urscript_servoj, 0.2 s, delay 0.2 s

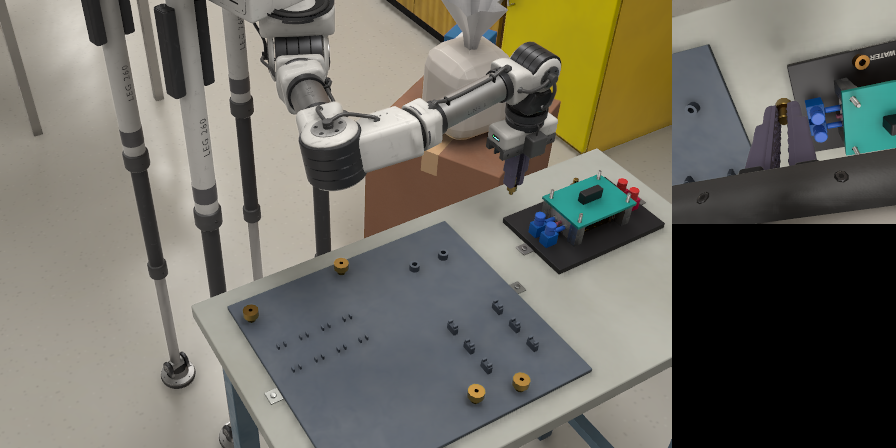R joints 39 96 -81 118 100 -96 -85, 635 146 112, -1 -1 -100, 26 97 -1, 8. Torso joints 663. Base. Camera 1258 -885 1038, -54 52 -66, 70 72 0
servoj([0.6843, 1.6695, -1.4115, 2.0627, 1.7401, -1.6718, -1.4883])
rq_move(236)
set_torso([0.663])
set_base([0.000, 0.000, 0.0000])

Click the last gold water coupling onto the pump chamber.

servoj([0.4357, 1.6945, -1.4380, 1.8719, 1.7319, -1.6588, -1.4315])
rq_move(254)
